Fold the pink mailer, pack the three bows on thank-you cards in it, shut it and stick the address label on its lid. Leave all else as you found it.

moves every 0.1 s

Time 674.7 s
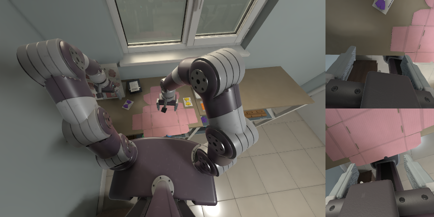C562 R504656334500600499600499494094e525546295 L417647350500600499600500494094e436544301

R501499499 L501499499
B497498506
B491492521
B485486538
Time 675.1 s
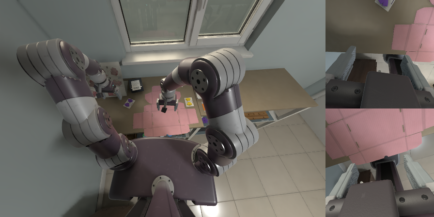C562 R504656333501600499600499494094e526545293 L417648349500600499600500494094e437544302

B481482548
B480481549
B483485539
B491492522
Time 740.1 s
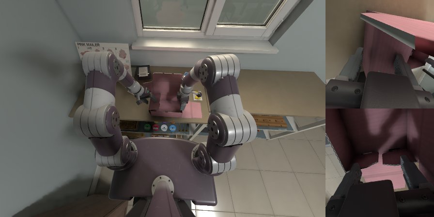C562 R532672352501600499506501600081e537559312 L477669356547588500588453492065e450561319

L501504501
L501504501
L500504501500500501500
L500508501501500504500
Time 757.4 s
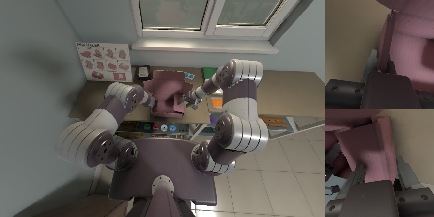C562 R532670350454588509588547493064e553561308 L477687361502590543600501492013e463577301

R500503499
R500504499
R500503500500500499500
R500507500500500495500
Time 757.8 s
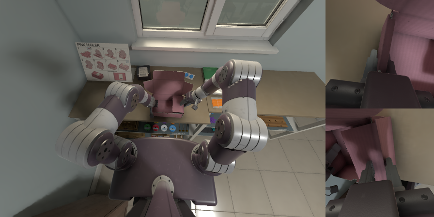C562 R532671351454588509588547494025e553562309 L477688361502590543600501492013e463576301

R499511499500500491500
R499513499499501487500
R500513499499501484500
R500514499499500481500
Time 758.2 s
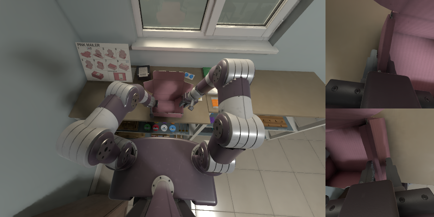C562 R532676351470595508595531492025e548561311 L477688361502591542600501492013e464576302

R500512499499500481500
R499508500500501488500
hold
hold
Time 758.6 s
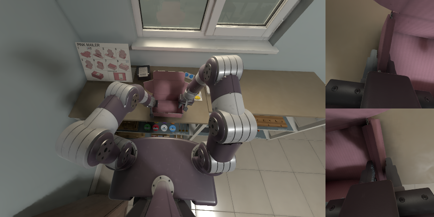C562 R532679351487599507599514491025e542561314 L477688361502590543600501492013e464576301

hold
R499501499500500495519
R498502499500500491500
R498502502504500490500
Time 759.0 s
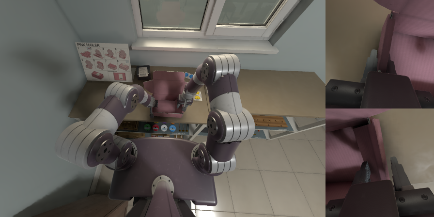C562 R531680351493600507599508491044e539561314 L477688361502590543600501492013e463577301

R499501505510500491500
R498500506513499493500
R497500505513499493500
R498500506514500493500
